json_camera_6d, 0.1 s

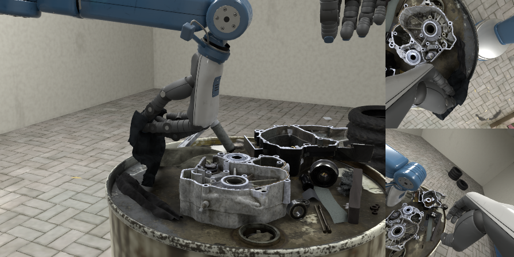R 218 -156 680, 0 96 27, 46 -24 86, 42, tips 21 35 177, 30 99 178, 6 98 178, -18 99 173, -39 103 155. L -90 -13 933, -82 32 48, -40 -92 -6, 0, tips 21 -55 177, 30 -74 179, 6 -71 178, -18 -70 173, -39 -73 155. Camera 366, 0 -96 -27
{"right": {"position": [0.218, -0.156, 0.680], "rotation": [-0.889, -0.125, 0.440, 0.458, -0.236, 0.857], "gripper": 0.042, "thumb": [0.021, 0.035, 0.177], "index": [0.030, 0.099, 0.178], "middle": [0.006, 0.098, 0.178], "ring": [-0.018, 0.099, 0.173], "little": [-0.039, 0.103, 0.155]}, "left": {"position": [-0.090, -0.013, 0.933], "rotation": [-0.418, 0.241, -0.876, -0.395, -0.916, -0.064], "gripper": 0.000, "thumb": [0.021, -0.055, 0.177], "index": [0.030, -0.074, 0.179], "middle": [0.006, -0.071, 0.178], "ring": [-0.018, -0.070, 0.173], "little": [-0.039, -0.073, 0.155]}}

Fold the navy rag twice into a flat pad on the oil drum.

{"right": {"position": [0.218, -0.156, 0.679], "rotation": [-0.889, -0.125, 0.440, 0.458, -0.238, 0.857], "gripper": 0.042, "thumb": [0.021, 0.034, 0.177], "index": [0.030, 0.099, 0.177], "middle": [0.006, 0.098, 0.178], "ring": [-0.018, 0.099, 0.173], "little": [-0.039, 0.103, 0.155]}, "left": {"position": [-0.086, -0.004, 0.934], "rotation": [-0.426, 0.246, -0.870, -0.361, -0.929, -0.086], "gripper": 0.000, "thumb": [0.022, -0.070, 0.172], "index": [0.029, -0.063, 0.176], "middle": [0.006, -0.068, 0.176], "ring": [-0.018, -0.070, 0.173], "little": [-0.039, -0.073, 0.155]}}
